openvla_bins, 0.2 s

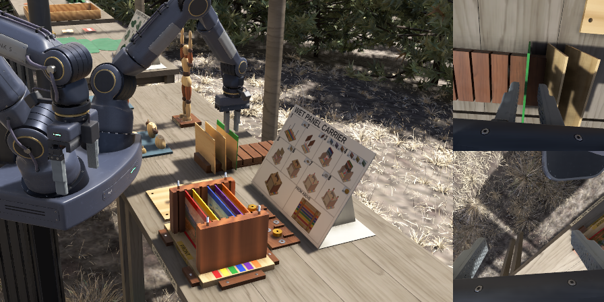R -292 46 1074, -2 91 41, 27 -39 88, 110. L 17 -79 1890, -3 91 41, -91 14 -39, 24. Base. Camera 1629, 2 -91 -41

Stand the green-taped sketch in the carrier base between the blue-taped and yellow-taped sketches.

128 128 128 128 128 128 255 128 138 132 128 128 128 56 128 128 128
